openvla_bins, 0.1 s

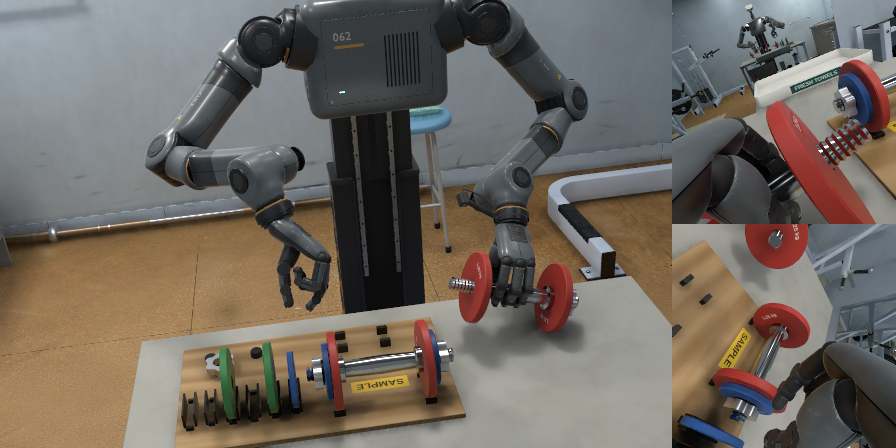R -59 127 1387, -15 99 2, 98 16 -9, 8, tips 17 29 124, 25 64 125, 6 44 75, -13 40 67. L 297 134 1541, -18 96 22, -17 -26 95, 7, tips 17 -34 122, 24 -58 124, 6 -58 123, -14 -64 121. Base. Camera 1775, -9 -88 -46

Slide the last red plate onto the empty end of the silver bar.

124 134 123 128 128 128 22 128 128 128 128 128 128 128 128 128 128 128 128 128 128 128 128 128 128 0 128 128 128 128 128 128 128 128 128 128 128 128 128 128 128
